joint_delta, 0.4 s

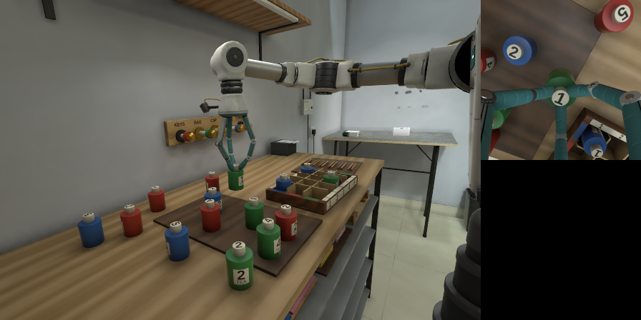R joints 97 7 -83 72 -92 97 -26, 563 114 127, 0 0 -100, 0 -100 0, 16, tips 0 -16 199, 13 7 199, -11 7 199. Torso joints 277. Base. Camera 104 604 303, 65 -72 -23, -75 -66 -5

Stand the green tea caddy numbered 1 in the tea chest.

R500616523745537524632485t500512496i484491493m516489493 B500500500
